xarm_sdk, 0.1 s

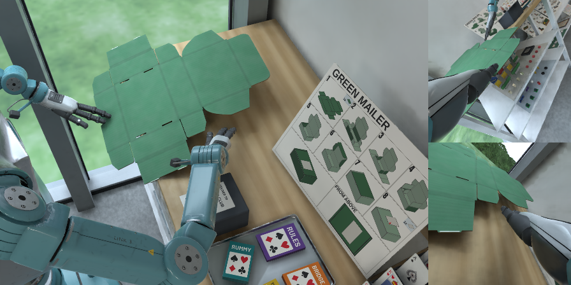R 561 -135 831, 8 5 -100, 82 57 9, 30, tips 56 104 74, 27 144 97, 5 154 102. L 331 271 769, 14 -12 -98, -75 63 -18, 30, tips 56 -104 75, 27 -144 97, 4 -155 100. Base. Camera 96 -745 1908, 37 49 -79, 80 -60 -1
right.set_servo_cartesian([560.9, -134.7, 830.6, 174.7, 0.0, 124.9])
right.set_gripper_position(266)
right.move_thumb(55.6, 103.6, 74.4)
right.move_index(26.7, 143.7, 96.6)
right.move_middle(4.6, 153.5, 101.8)
left.set_servo_cartesian([331.0, 271.5, 768.9, -169.6, -0.1, -130.1])
left.set_gripper_position(269)
left.move_thumb(55.9, -103.8, 74.5)
left.move_index(26.8, -143.8, 96.9)
left.move_middle(3.8, -154.6, 100.1)
base.move(0.0, 0.0, 0.0)

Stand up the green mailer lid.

right.set_servo_cartesian([594.8, -111.4, 821.3, 170.4, 0.0, 125.7])
right.set_gripper_position(263)
right.move_index(26.8, 143.1, 96.8)
right.move_middle(5.1, 153.0, 102.0)
left.set_servo_cartesian([331.1, 272.3, 767.7, -169.9, 0.0, -130.2])
left.set_gripper_position(262)
left.move_thumb(55.9, -104.0, 74.6)
left.move_index(26.8, -143.4, 97.5)
left.move_middle(4.9, -153.2, 102.1)
base.move(0.0, 0.2, 0.0)
